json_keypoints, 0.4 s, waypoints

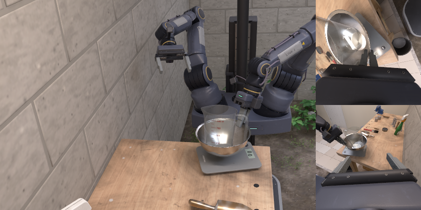R 287 -262 279, 83 34 -45, 43 -89 12, 110. L 441 7 124, 34 -28 -90, -70 56 -44, 6. Camera 1639 22 866, -85 -23 -48, -22 97 -9
{"right": {"points": [187.3, -302.4, 332.1, 258.8, -203.9, 270.5, 314.7, -320.1, 286.7]}, "left": {"points": [400.6, 40.7, 231.2, 432.2, 13.9, 117.9, 450.2, -0.7, 129.3]}}

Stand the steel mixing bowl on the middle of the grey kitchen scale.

{"right": {"points": [187.3, -302.6, 331.8, 259.0, -204.2, 270.2, 314.8, -320.5, 286.5]}, "left": {"points": [399.3, 41.1, 231.3, 433.9, 11.7, 119.7, 447.8, 0.5, 128.8]}}
